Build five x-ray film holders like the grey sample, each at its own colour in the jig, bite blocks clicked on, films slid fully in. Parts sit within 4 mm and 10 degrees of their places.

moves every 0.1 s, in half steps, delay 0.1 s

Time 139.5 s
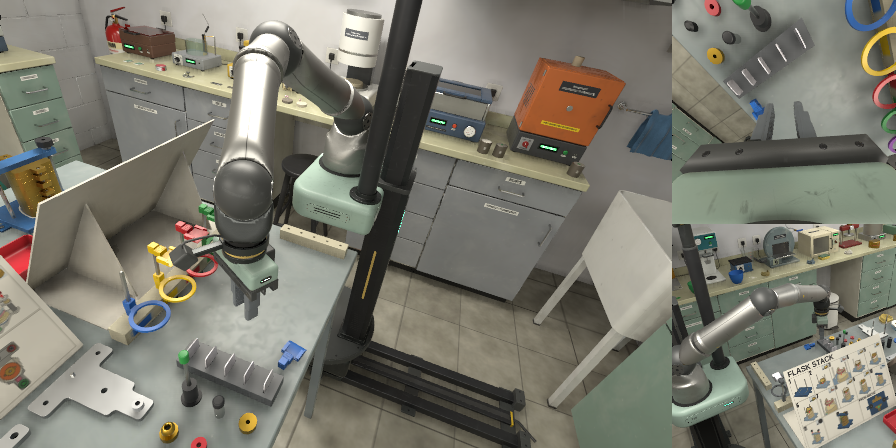C536 R475627349500600500428500570027e470540437

R567564467500462500500
R555560473500476500500
R534544484500488500500
R520528490
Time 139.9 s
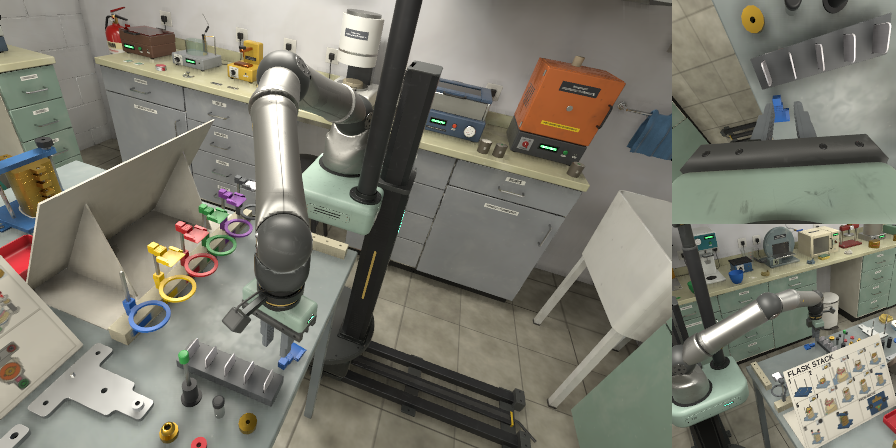C536 R489640342500600500413500549027e476550427

R510512495
hold
hold
hold
R500500500
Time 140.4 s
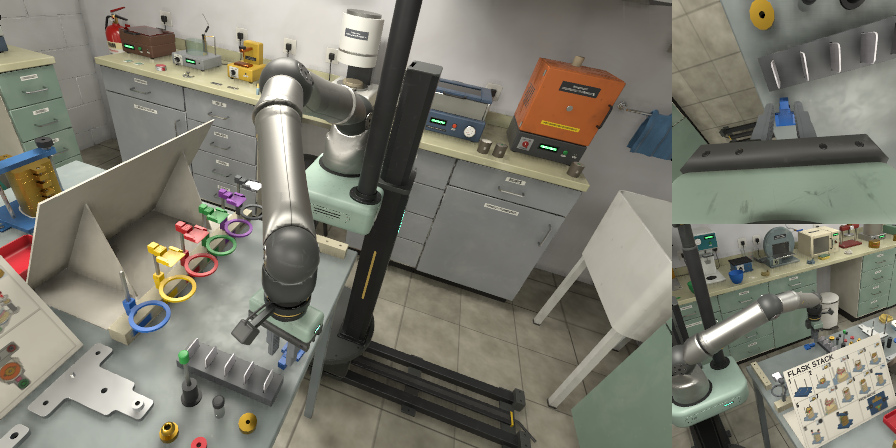C536 R490643341500600500412500548027e477552425

hold
R500508500
R500522500
R499530502
R499532502
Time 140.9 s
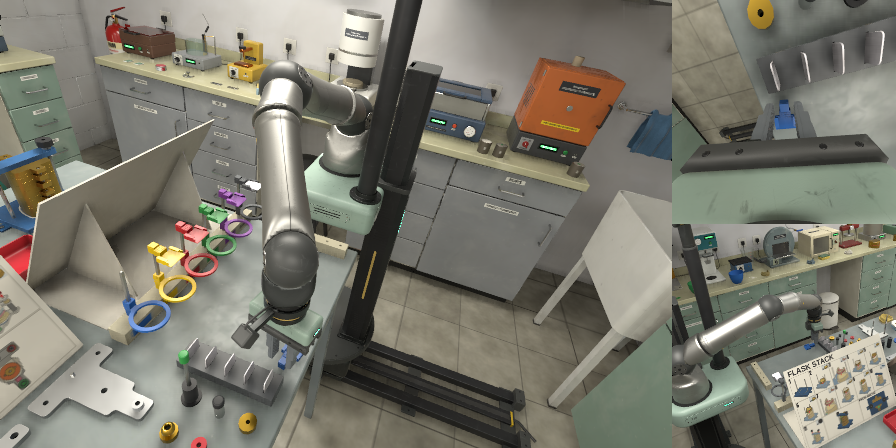C536 R490646341500600500412500548027e477553425

R502526501e492518498
R503518499e494514498
R498508499
hold
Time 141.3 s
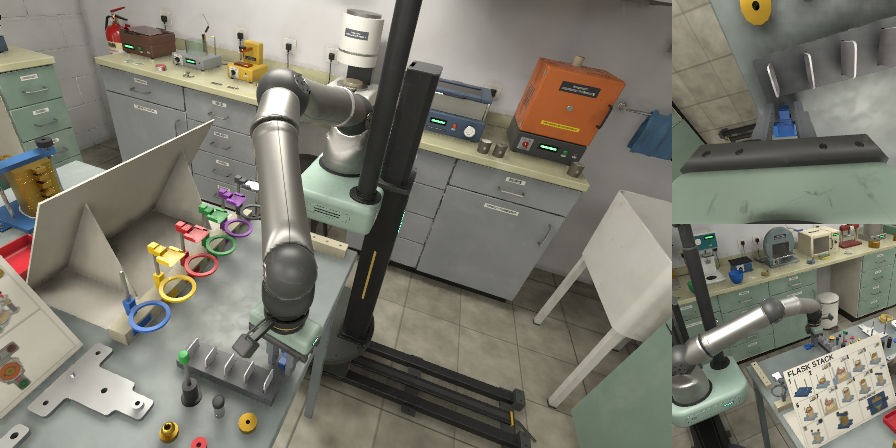C536 R490651341500600500412500548027e476557424

hold
R500500500500500500474
hold
hold
hold
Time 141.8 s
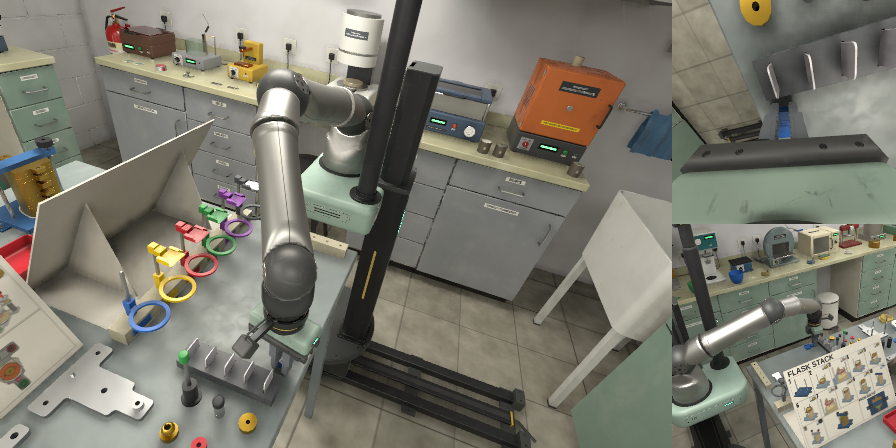C536 R490651341500600500412500548013e476557424

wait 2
R497482501
R491462501500504500500
R469436505498514499500
R445420508500526500500
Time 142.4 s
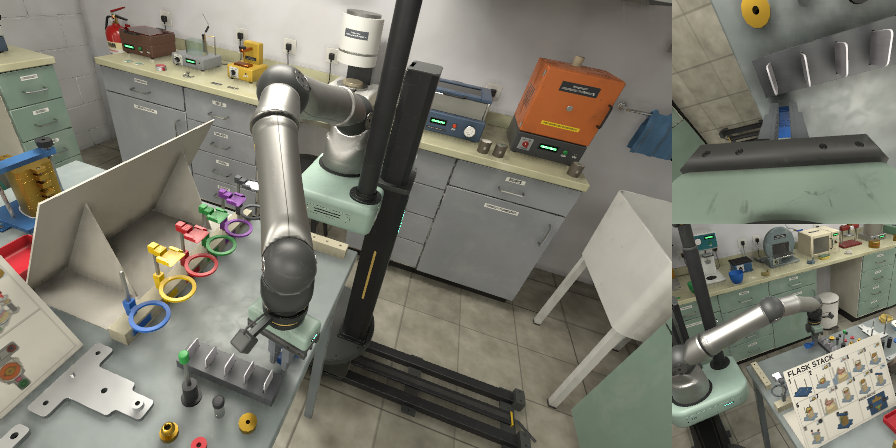C536 R490647342500600500413500549014e476555425

R429422513500542500500
R421432513500552500500
R416442515500560500500
R416450515500564500500e482482524
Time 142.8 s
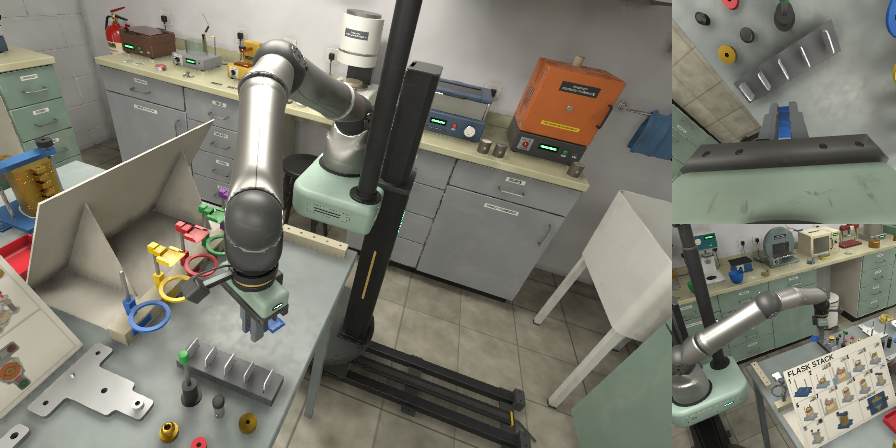C536 R475630344500600499431500573014e473546431

R416456515499566502500e481488521
R413460517499566502500
R411464516499564502500
R409468517499564502500
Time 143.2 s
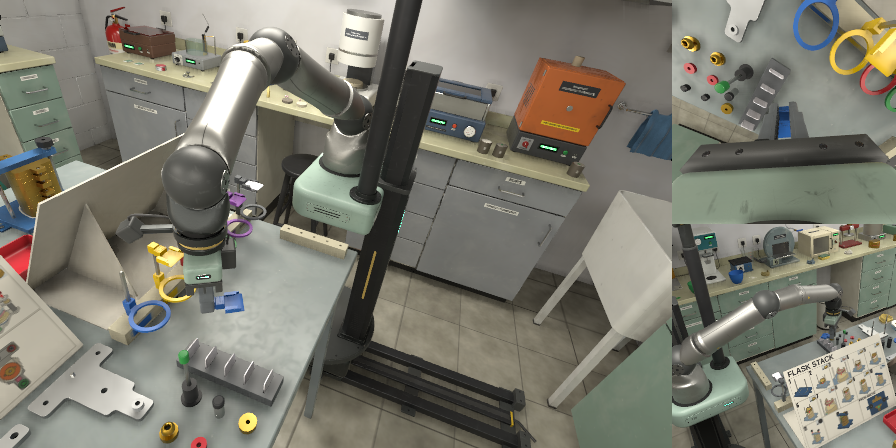C536 R456620348498600499476500597014e469542436

R401472521501560503500
R398478525501550503500
R407488523500536500500
R420496521500524500500
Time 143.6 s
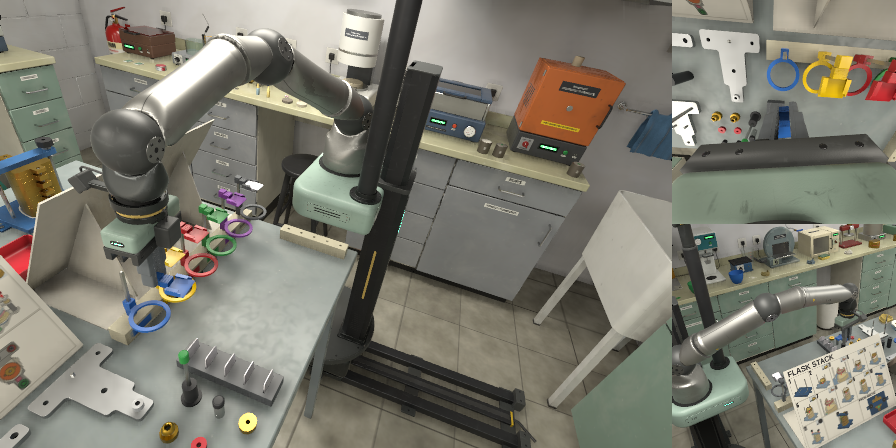C536 R434614353497600501520500598014e465544437

R442502517499514502500
R465504510
R484502503
hold
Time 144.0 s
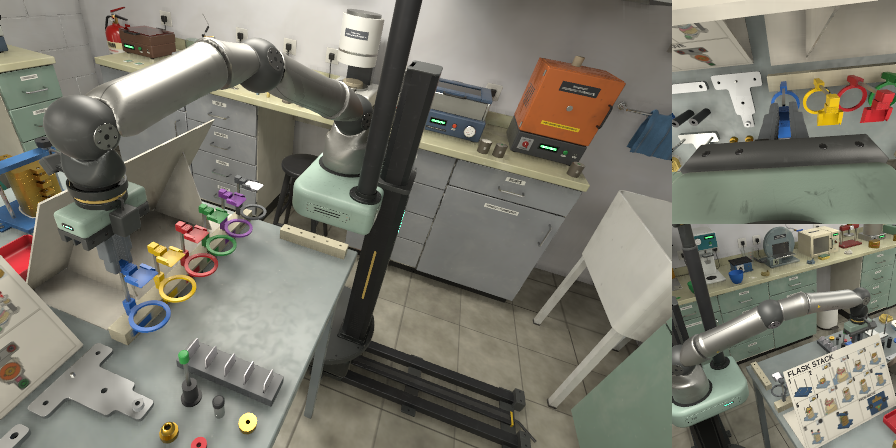C536 R421613357497600500532501595014e462549438

hold
R500498500
R500500500
R500502500
R500506500500502500500
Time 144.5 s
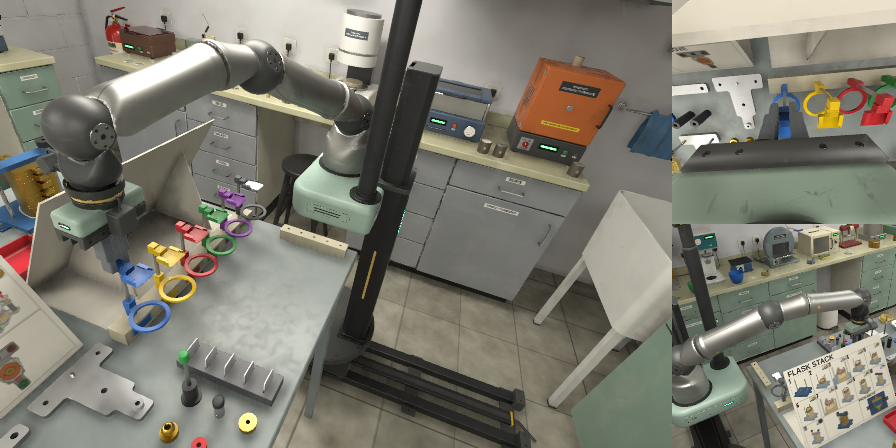C536 R420614357497600501532501595014e462549438

R500512500
R500514500
R500510500
hold
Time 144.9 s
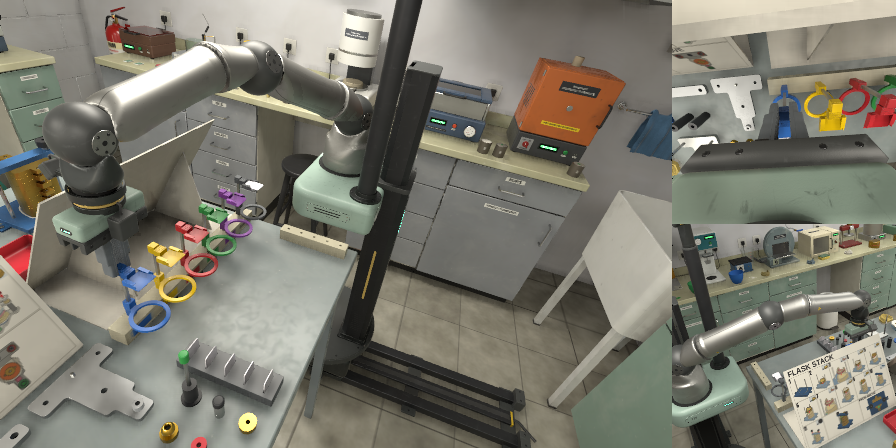C536 R420616357497600501533501594014e461550438

hold
hold
R500506500
R499512502
R499516502
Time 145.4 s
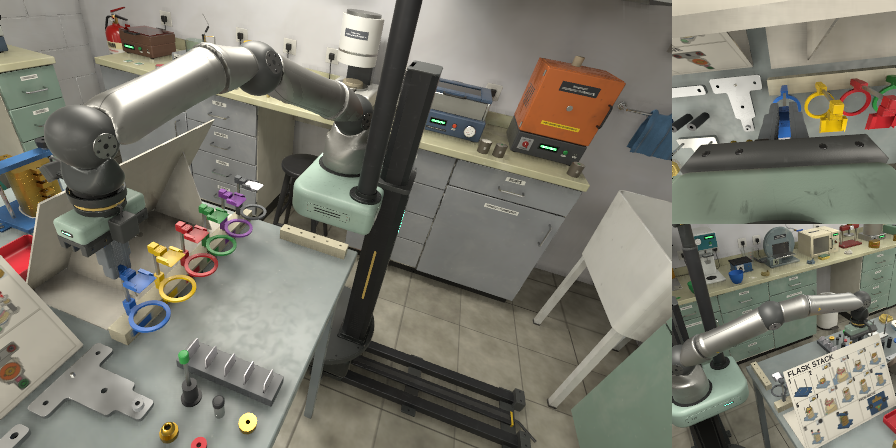C536 R420617357497600501533501594014e461550438

R498516499
R498520499
R500524500
hold
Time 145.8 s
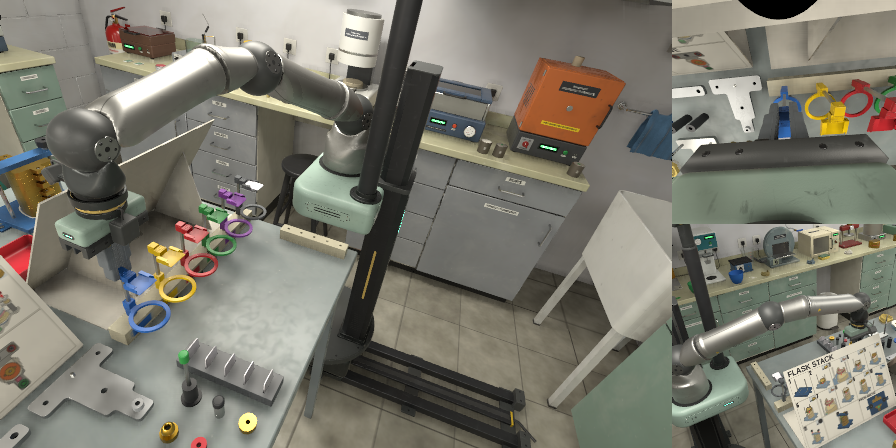C536 R420618357496600500533501594014e461550438

R500520500
R498514499
R500504500
R500496500
